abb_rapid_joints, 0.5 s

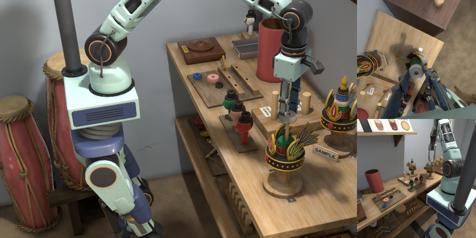R joints 28 37 -18 76 11 68 4, 481 -364 269, 1 0 -100, -77 -64 0, 45. Torso joints 425. Base. Camera -64 -1462 1045, 17 82 -55, 97 -23 -4
MoveAbsJ [27.8,37.4,-17.7,75.9,11.5,68.1,4.2], vmax, fine, tool0;
g_MoveTo 44.6;
Set_torso [424.8];
Set_base [0.0,0.0,0.0];

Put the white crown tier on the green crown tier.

MoveAbsJ [28.0,39.3,-17.2,78.5,12.1,63.6,3.7], vmax, fine, tool0;
g_MoveTo 34.9;
Set_base [-0.1,0.0,0.0];
